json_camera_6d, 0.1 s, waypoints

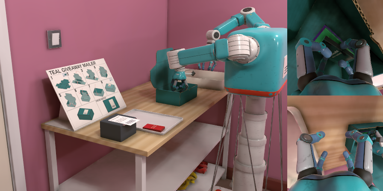R 401 -175 2004, -19 98 7, -96 -17 -24, 70, tips 0 -41 123, 41 0 123, 0 42 123, -41 0 123. L 212 -26 1886, -1 97 26, 84 15 -53, 45, tips 0 24 114, 19 0 91, 0 -34 126, -20 0 91. Base. Camera 535, 0 -96 -27
{"right": {"position": [0.401, -0.175, 2.004], "rotation": [0.220, 0.114, -0.969, -0.957, -0.170, -0.237], "gripper": 0.070, "thumb": [0.000, -0.041, 0.123], "index": [0.041, 0.000, 0.123], "middle": [0.000, 0.042, 0.123], "ring": [-0.041, 0.000, 0.123]}, "left": {"position": [0.212, -0.026, 1.886], "rotation": [0.547, -0.211, 0.810, 0.837, 0.150, -0.526], "gripper": 0.045, "thumb": [0.000, 0.024, 0.114], "index": [0.019, 0.000, 0.091], "middle": [0.000, -0.034, 0.126], "ring": [-0.020, 0.000, 0.091]}, "base": [0.000, 0.000, 0.000]}

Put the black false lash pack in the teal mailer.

{"right": {"position": [0.401, -0.175, 2.004], "rotation": [0.220, 0.114, -0.969, -0.957, -0.169, -0.237], "gripper": 0.070, "thumb": [0.000, -0.041, 0.123], "index": [0.042, 0.000, 0.123], "middle": [0.000, 0.042, 0.123], "ring": [-0.040, 0.000, 0.123]}, "left": {"position": [0.212, -0.017, 1.888], "rotation": [0.552, -0.220, 0.804, 0.834, 0.150, -0.532], "gripper": 0.031, "thumb": [0.000, 0.021, 0.113], "index": [0.020, 0.000, 0.091], "middle": [0.000, -0.027, 0.124], "ring": [-0.019, 0.000, 0.092]}, "base": [0.000, 0.000, 0.000]}
